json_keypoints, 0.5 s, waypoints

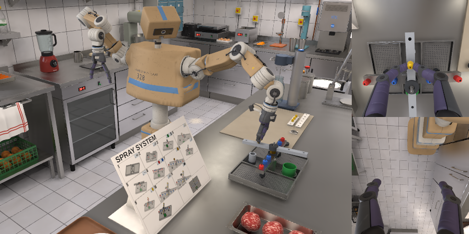R 288 -192 289, 0 0 -100, 0 100 0, 126, tips 0 -74 146, 0 74 147. L 199 704 148, 0 -14 -99, -100 1 0, 8, tips 0 12 145, 0 -12 146. Base. Camera 1408 1065 774, -76 -51 -40, -56 83 1
{"right": {"points": [287.8, -192.1, 409.4, 287.5, -265.2, 289.4, 287.6, -119.1, 289.3], "thumb": [0.0, -74.4, 146.1], "index": [0.0, 73.6, 146.7]}, "left": {"points": [198.7, 721.0, 266.9, 185.1, 704.3, 148.1, 212.7, 704.1, 148.2], "thumb": [0.0, 12.5, 144.8], "index": [0.0, -11.7, 146.2]}, "base": [0.0, 0.0, 0.000]}

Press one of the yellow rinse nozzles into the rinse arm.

{"right": {"points": [287.7, -192.3, 409.4, 287.5, -265.2, 289.4, 287.7, -119.1, 289.5]}, "left": {"points": [198.1, 725.4, 264.9, 188.3, 708.7, 146.1, 208.3, 708.5, 146.1], "thumb": [0.0, -12.3, 131.0], "index": [0.0, 25.3, 122.2]}, "base": [0.6, 0.0, 0.000]}
